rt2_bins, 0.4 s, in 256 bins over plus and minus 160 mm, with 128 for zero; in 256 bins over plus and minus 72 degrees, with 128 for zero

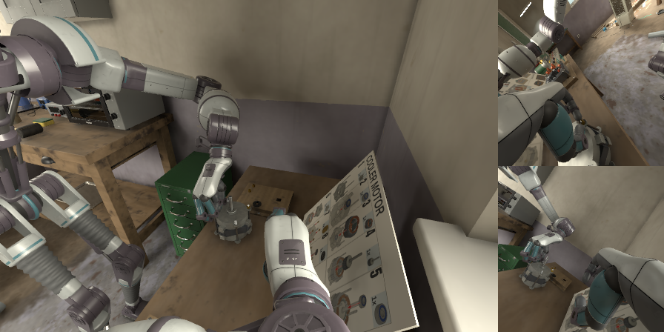R 771 -64 169, -9 56 -82, -14 81 57, 19, tips 24 31 133, 25 86 135, 8 54 93. L 559 90 76, 17 -1 -99, 10 99 1, 2, tips 24 -43 133, 27 -74 135, 9 -56 79. Base. Camera 811 -359 535, -27 82 -51, 96 28 -4

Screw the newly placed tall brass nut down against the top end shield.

0 128 128 128 128 128 128 214 128 128 128 128 128 128 128 128 128 127 130 128 128 128 185 247 128 128 128 127 127 128 128 128 133 128 128 128
